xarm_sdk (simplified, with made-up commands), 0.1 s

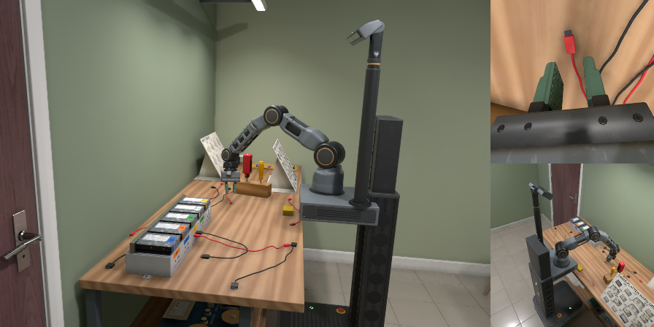R 533 -183 61, -6 18 -98, 96 28 -1, 28. Base. Camera 216 1671 598, 13 -97 -20, -99 -14 3
arm.set_servo_cartesian([533.0, -183.2, 61.3, -179.4, -10.8, 106.2])
arm.set_gripper_position(253)
base.move(0.0, 0.0, 0.0)

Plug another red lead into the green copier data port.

arm.set_servo_cartesian([532.6, -182.5, 52.7, -179.5, -10.4, 106.1])
base.move(-0.1, 0.0, 0.0)
